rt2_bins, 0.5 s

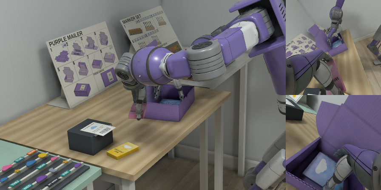R 431 -26 833, 6 0 -100, 100 0 6, 96, tips 15 -9 124, 21 103 125, 4 105 126, -12 103 121. L 429 293 913, 0 -4 -100, -23 97 -4, 96, tips 16 14 121, 21 -109 123, 4 -106 125, -13 -106 122. Base. Camera -145 1705 1548, 35 -87 -36, -93 -35 -5

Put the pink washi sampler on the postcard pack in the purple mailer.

0 123 117 160 129 127 144 0 128 123 127 128 134 126 128 133 127 128 132 128 128 128 128 128 128 128 12 128 128 128 128 128 128 128 128 128 128 128 128 128 128 128
